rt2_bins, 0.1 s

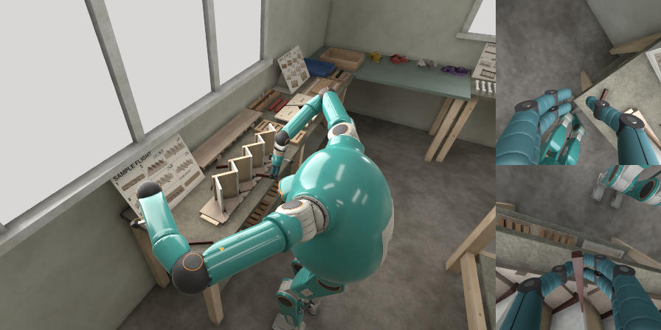R 347 -254 62, 9 11 -99, -36 93 7, 7, tips 0 -13 145, 12 12 147, -12 11 146. L 447 405 237, -1 1 -100, 76 -65 -1, 21, tips 0 20 146, 12 -19 147, -12 -18 146. Base. Camera -98 733 1064, 40 -65 -65, -86 -52 -1

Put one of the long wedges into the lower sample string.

0 131 117 129 128 128 139 255 128 128 128 128 128 128 128 128 128 128 128 128 128 128 128 213 128 128 128 128 128 128 128 128 128 128 128 128
